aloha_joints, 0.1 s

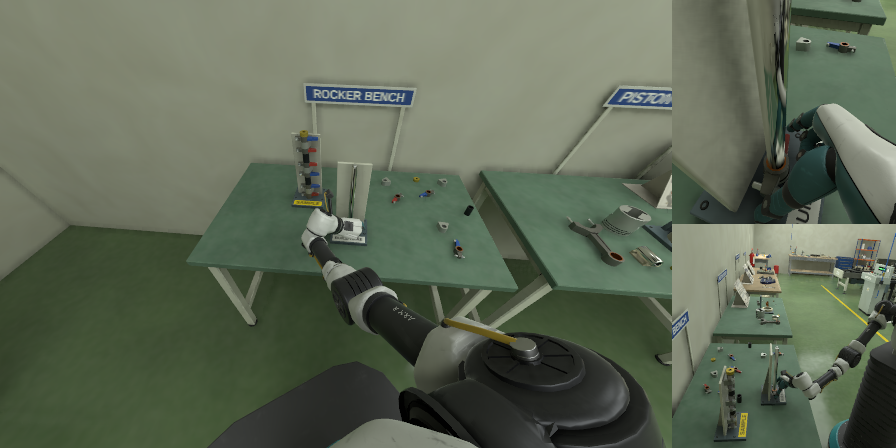R joints 43 1 33 -51 -73 146, 613 -380 39, 49 -28 -82, -49 -87 0, 68, tips 15 -10 124, 15 102 125, 6 44 70, -10 40 61, -22 40 55. Torso joints 340. Base. Head -26 44. Camera 86 -40 703, 62 -32 -72, -44 -90 2
[0.752, 0.011, 0.578, -0.887, -1.282, 2.550, 0.71, 0.015, -0.010, 0.124, 0.015, 0.102, 0.125, 0.006, 0.044, 0.070, -0.010, 0.040, 0.061, -0.022, 0.040, 0.055, 0.340, 0.000, 0.000, 0.000, -0.459, 0.762]

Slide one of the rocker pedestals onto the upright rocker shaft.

[0.752, 0.011, 0.578, -0.888, -1.283, 2.550, 0.70, 0.015, -0.009, 0.124, 0.015, 0.102, 0.125, 0.006, 0.044, 0.073, -0.010, 0.040, 0.063, -0.022, 0.040, 0.058, 0.340, 0.000, 0.000, 0.000, -0.457, 0.762]
